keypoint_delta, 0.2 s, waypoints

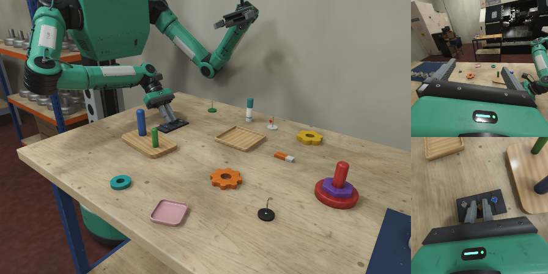R -133 445 1042, 49 71 -50, -71 0 -70, 14. L 92 95 1110, -39 7 -92, -87 31 39, 110. Base. Camera 474, 0 45 89, 100 0 0

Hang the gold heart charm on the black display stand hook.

R492455493513496517526496518 L500500500500500500500500500
